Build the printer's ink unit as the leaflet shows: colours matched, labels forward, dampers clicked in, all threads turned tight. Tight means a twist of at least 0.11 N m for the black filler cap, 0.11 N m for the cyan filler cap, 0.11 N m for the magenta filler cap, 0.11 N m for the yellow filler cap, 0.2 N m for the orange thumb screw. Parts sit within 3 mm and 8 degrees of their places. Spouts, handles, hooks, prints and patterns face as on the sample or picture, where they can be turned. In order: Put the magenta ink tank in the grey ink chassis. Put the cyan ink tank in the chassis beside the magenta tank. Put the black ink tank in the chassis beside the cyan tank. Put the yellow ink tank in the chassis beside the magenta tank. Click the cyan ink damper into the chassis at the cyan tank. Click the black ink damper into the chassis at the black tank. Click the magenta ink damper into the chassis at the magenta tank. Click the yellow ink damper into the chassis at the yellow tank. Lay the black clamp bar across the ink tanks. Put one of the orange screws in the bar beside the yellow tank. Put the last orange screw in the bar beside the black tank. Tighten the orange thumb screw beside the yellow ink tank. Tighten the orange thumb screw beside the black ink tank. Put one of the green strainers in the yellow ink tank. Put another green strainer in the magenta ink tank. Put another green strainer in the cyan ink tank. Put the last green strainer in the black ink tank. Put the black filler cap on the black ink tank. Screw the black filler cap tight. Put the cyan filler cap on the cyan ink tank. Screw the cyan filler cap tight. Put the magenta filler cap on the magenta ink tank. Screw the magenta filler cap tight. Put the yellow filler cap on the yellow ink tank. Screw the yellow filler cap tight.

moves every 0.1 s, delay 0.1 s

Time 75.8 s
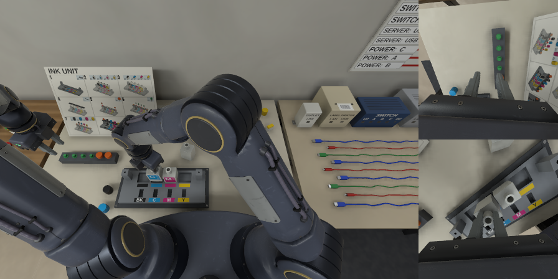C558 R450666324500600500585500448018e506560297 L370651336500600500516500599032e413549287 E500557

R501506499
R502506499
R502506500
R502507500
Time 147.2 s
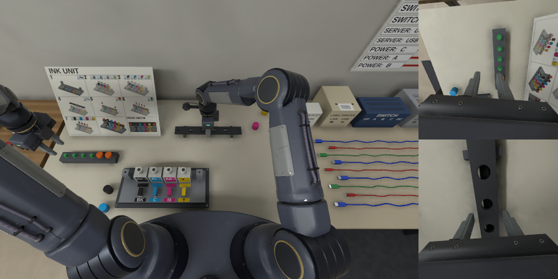C558 R499687382500600500499500600056e542583334 L369651336500600500516500599032e413549286 E500557

hold
R500501499500500501460
R500501499500500501490
R501501499500500500490
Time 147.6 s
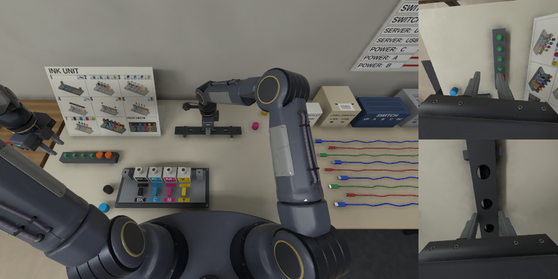C558 R499687382500600500499500600039e542583334 L369651336500600500516500599032e413549286 E500557

R501501499500500500490
hold
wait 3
R499495497
R496489494
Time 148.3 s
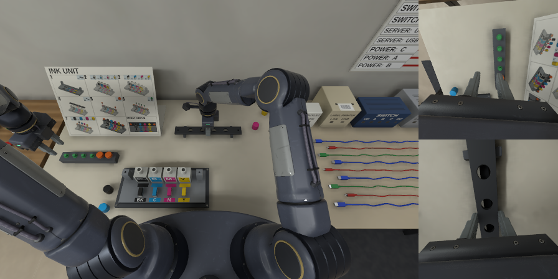C558 R499686381500600500499500600039e542583334 L369651336500600500516500599032e413549286 E500557

R489482484
R482479474
R476477466
R473478462
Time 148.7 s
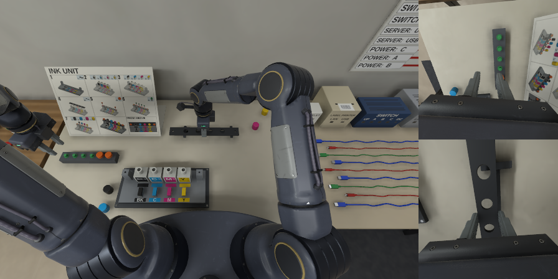C558 R492678372500600500499500600039e540575329 L369651335500600500516500599032e413549286 E500557

R472479460
R472480459
R472482459
R471483459
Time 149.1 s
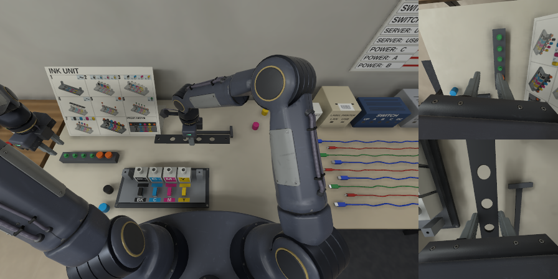C558 R480670356500600500499500600039e534566322 L369651336500600500516500599032e413549286 E500557

R471484459
R471486458
R471488458
R471490459
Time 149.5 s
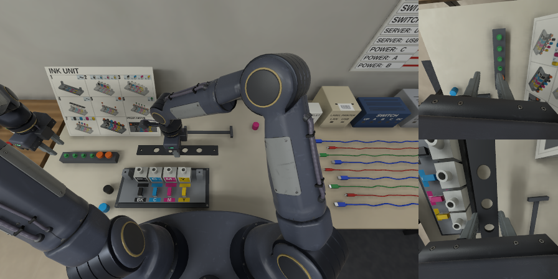C558 R468664339500600500499500600039e527560314 L369651336500600500516500599032e413549286 E500557

R472495461
R476501466
R484507476
R492509487
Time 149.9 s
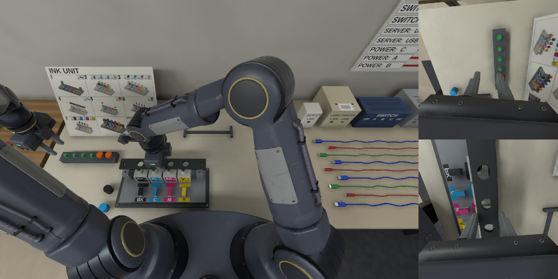C558 R458663325501600500499500600039e519559309 L370651336500600500516500599032e413549287 E500557

R498507494
R500503498
hold
hold
hold
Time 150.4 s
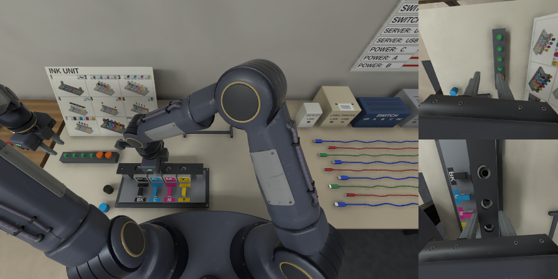C558 R457665324500600500499500600039e518560309 L370651336500600500516500599032e413549287 E500557

R502502500
R502503500
R501505500
R501506499
R501506499
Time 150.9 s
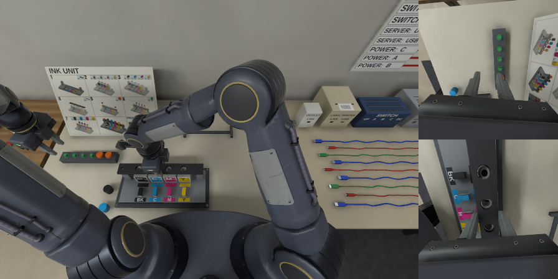C558 R457667324500600500499500600039e518560309 L370651336500600500516500599032e413549287 E500557

R501508499
R501510499
R501500499
hold
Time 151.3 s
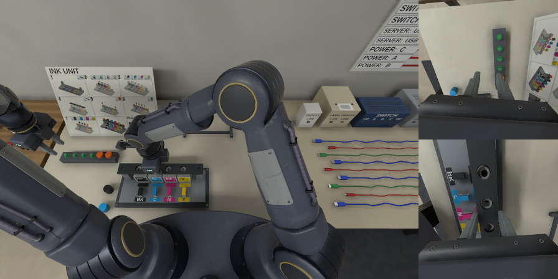C558 R457667324500600500499500600039e517560309 L369651336500600500516500599032e413549287 E500557

hold
hold
hold
hold
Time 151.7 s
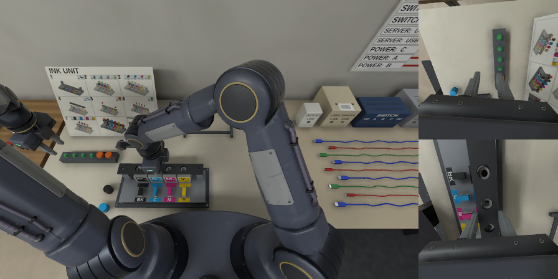C558 R457667324500600500499500600039e518560309 L370651336500600500516500599032e413549287 E500557

R501501499
R502503499
R502506499
R501508499
R501500499
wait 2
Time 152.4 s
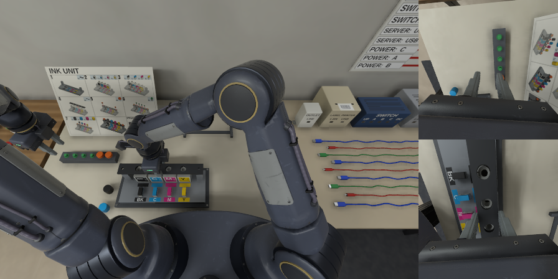C558 R457666324500600500499500600039e518560309 L369651336500600500516500599032e413549287 E500557

R501501499
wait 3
R502499499
hold
hold
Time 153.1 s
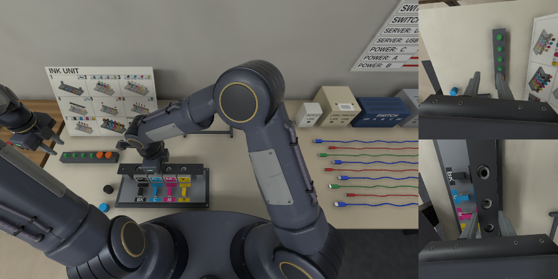C558 R458666324500600500499500600039e518560309 L370651336500600500516500599032e413549286 E500557

L501500499
R501501499
R501504499
R501506499
R501507499
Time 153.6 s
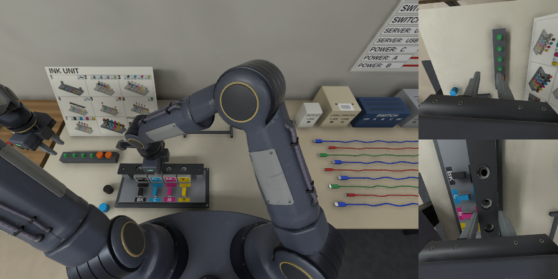C558 R458667324500600500499500600039e517561309 L370651336500600500516500599032e413549286 E500557

R501506499
R501506498
R500506498
R500507499
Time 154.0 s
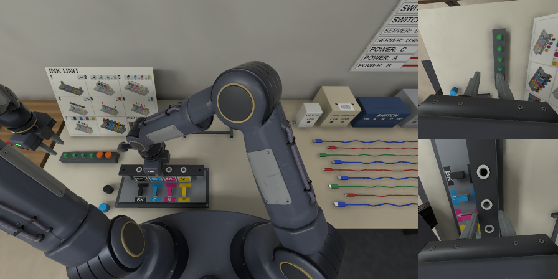C558 R458670324500600500499500600039e516562310 L370651336500600500516500599032e413549286 E500557

R501506499
R501506499501500500513
R501504499
hold
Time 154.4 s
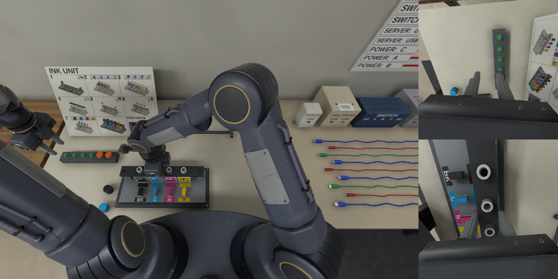C558 R458672324500600500499500600039e515563310 L370651336500600500516500599032e413549286 E500557

hold
hold
R501501499
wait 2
R501492499 L507507502500501500506
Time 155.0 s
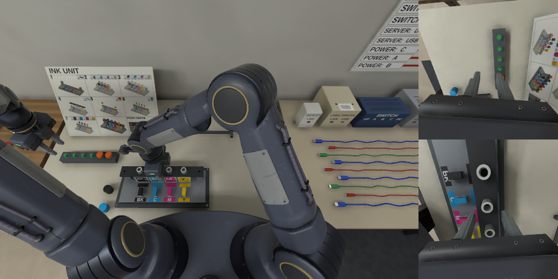C558 R458672324500600501499499600052e515563310 L370651336500600500516500599032e413549286 E500557

R504484499500499500500 L514516506500502500500
R520480502500493500500 L524528512500503500500
R538482504500487500486 L530537516500505500500
R551484506500484501500 L534543518500505500500
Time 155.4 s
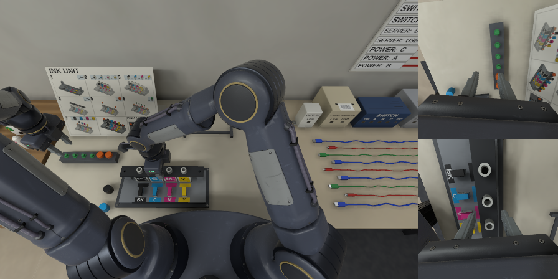C558 R463666325501600501493499600052e524557310 L376659340500600500519500598038e413552293 E500557

R554488505500483500500 L533542516500505500500
R554492505500482500500 L524534511500504500500
R555492505500482499500 L515525507501503500500
R556492505499482499500 L507513503
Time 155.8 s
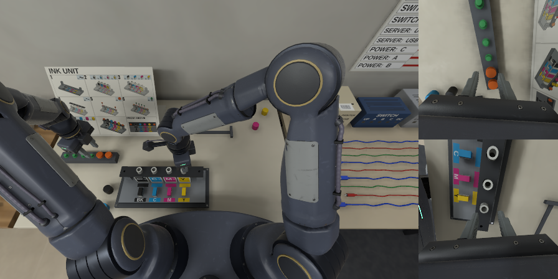C558 R484661327499600501468499595038e544551309 L387675346500600499526500597038e413558302 E500557

R556493505500482499500
R555494506500482500500
R555494506500482500500
R556494506500482500500
